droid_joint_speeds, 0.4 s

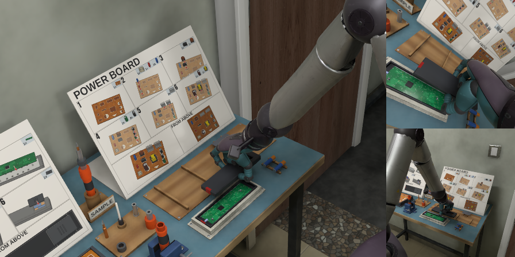R joints -20 34 0 112 -23 -4 23, 525 197 48, -1 2 -100, 93 37 0, 27, tips 16 18 107, 16 77 107, 6 45 63, -10 42 56, -22 42 51. Torso joints 663. Camera -313 596 903, 75 -28 -60, -41 -91 -9

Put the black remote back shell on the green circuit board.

[-0.59, 0.06, -0.39, 0.14, 0.29, -0.17, 0.06, 0.88, 0.000, 0.000, 0.000, 0.000, 0.000, 0.000, 0.000, 0.000, 0.000, 0.000, 0.000, 0.000, 0.000, 0.000, 0.000, 0.000]
